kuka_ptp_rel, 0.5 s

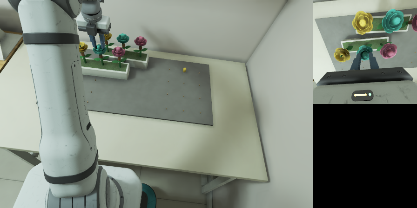R joints -12 33 90 0 56 12, 628 121 179, 0 0 -100, 0 -100 0, 25. Torso joints 495. Base. Camera 13 -130 738, 54 -2 -84, 9 -99 8

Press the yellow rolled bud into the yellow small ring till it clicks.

PTP_REL {A1 4.47, A2 -2.66, A3 -2.74, A4 0.01, A5 5.43, A6 -4.50}
GRIP(29.5)
